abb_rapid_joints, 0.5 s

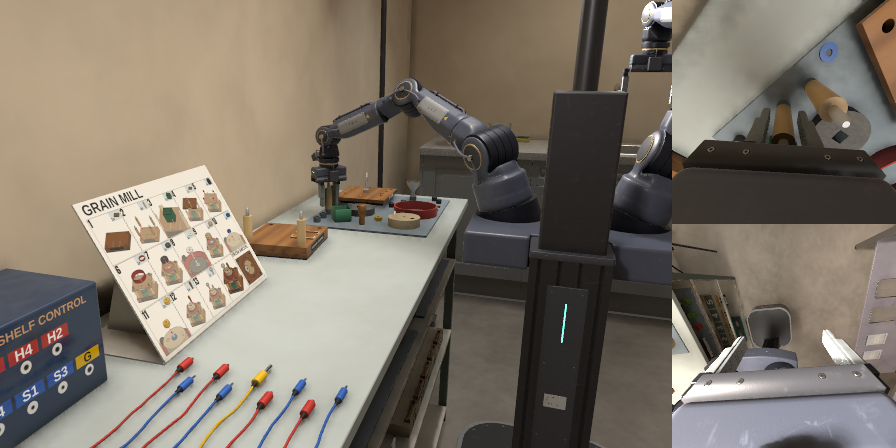R joints -7 9 16 84 -21 95 23, 403 -189 399, 0 0 -100, 0 -100 0, 110. L joints 46 54 -48 52 34 66 -34, 301 735 49, 0 0 -100, 72 -69 0, 39. Torso joints 590. Base. Camera -1403 83 474, 90 33 -27, 35 -94 0
T_ROB_R: MoveAbsJ [-7.3,9.2,15.5,84.1,-20.9,94.8,22.6], vmax, fine, tool0;
T_ROB_R: g_MoveTo 110.0;
T_ROB_L: MoveAbsJ [45.6,54.2,-47.6,51.9,33.7,66.3,-34.2], vmax, fine, tool0;
T_ROB_L: g_MoveTo 39.0;
Set_torso [589.9];
Set_base [0.0,0.0,0.0];

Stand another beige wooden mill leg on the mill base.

T_ROB_L: MoveAbsJ [45.6,54.2,-47.7,51.9,33.7,66.4,-34.2], vmax, fine, tool0;
T_ROB_L: g_MoveTo 11.0;
Set_base [0.1,-0.2,0.0];
